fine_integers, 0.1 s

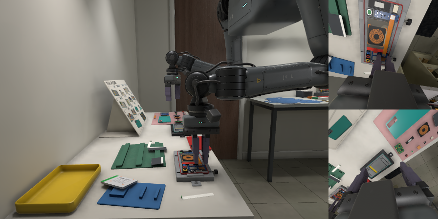R 329 -250 163, 0 0 -100, -50 -87 1, 94. L 279 265 44, 0 8 -100, -100 0 0, 15. Base. Camera 377 775 273, 0 -99 -17, -100 0 -3
32930,-25037,16290,30292,-8130,-9,9400,27883,26505,4446,-21750,21816,856,1493,0,0,0

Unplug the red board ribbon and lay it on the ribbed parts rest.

32934,-25034,16291,30293,-8129,-8,9400,27852,26484,3948,-21807,21880,875,1493,2,-2,0
